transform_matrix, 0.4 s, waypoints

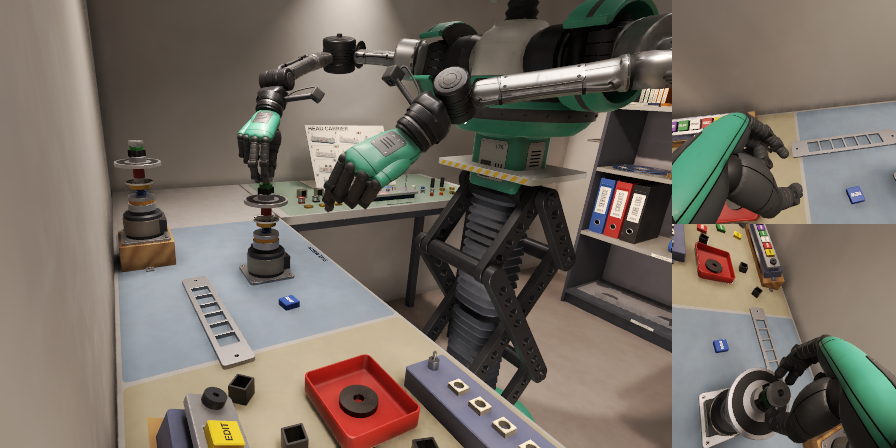R 523 -167 232, -1 -1 -100, 65 76 -1, 35, tips 15 21 124, 24 72 125, 6 72 125, -10 40 66, -21 39 60. L 503 139 249, 13 -47 -87, -97 -26 0, 19, tips 15 -23 124, 15 -71 126, 6 -43 74, -10 -41 66, -21 -39 59. Base. Camera 798 660 408, -46 -83 -31, -88 47 5
right matrix: -0.759 0.651 -0.007 0.523 0.651 0.759 -0.005 -0.167 0.002 -0.009 -1.000 0.232; gripper: 0.035; thumb: 0.015 0.021 0.124; index: 0.024 0.072 0.125; middle: 0.006 0.072 0.125; ring: -0.010 0.040 0.066; little: -0.021 0.039 0.060
left matrix: 0.225 -0.966 0.129 0.503 -0.845 -0.260 -0.468 0.139 0.486 -0.003 -0.874 0.249; gripper: 0.019; thumb: 0.015 -0.023 0.124; index: 0.015 -0.071 0.126; middle: 0.006 -0.043 0.074; ring: -0.010 -0.041 0.066; little: -0.021 -0.039 0.059
base: 0.000 0.000 0.000

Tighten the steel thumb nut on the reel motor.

right matrix: -0.998 -0.061 -0.002 0.523 -0.061 0.998 -0.005 -0.168 0.002 -0.005 -1.000 0.231; gripper: 0.036; middle: 0.006 0.071 0.125; little: -0.021 0.039 0.059
left matrix: 0.225 -0.966 0.129 0.503 -0.845 -0.259 -0.468 0.138 0.486 -0.003 -0.874 0.249; thumb: 0.015 -0.022 0.124; index: 0.015 -0.069 0.125; ring: -0.010 -0.041 0.065
